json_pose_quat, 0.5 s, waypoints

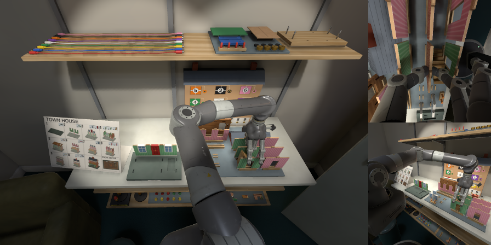R 472 -383 127, -8 3 -100, -95 28 9, 0, tips 0 -12 175, 30 104 172, 0 10 177, -30 103 172. Base. Camera 19 132 890, 68 -21 -70, -30 -96 0
{"arm": {"position": [0.472, -0.383, 0.127], "rotation": [0.026, 0.597, -0.801, -0.036], "gripper": 0.000, "thumb": [0.000, -0.012, 0.175], "index": [0.030, 0.104, 0.172], "middle": [0.000, 0.010, 0.177], "ring": [-0.030, 0.103, 0.172]}, "base": [0.000, 0.000, 0.000]}

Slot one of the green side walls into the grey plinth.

{"arm": {"position": [0.491, -0.313, 0.184], "rotation": [0.025, 0.685, -0.728, -0.028], "thumb": [0.000, 0.008, 0.164], "index": [0.030, 0.098, 0.175], "middle": [0.000, -0.024, 0.158], "ring": [-0.030, 0.095, 0.177]}, "base": [0.000, 0.000, 0.001]}
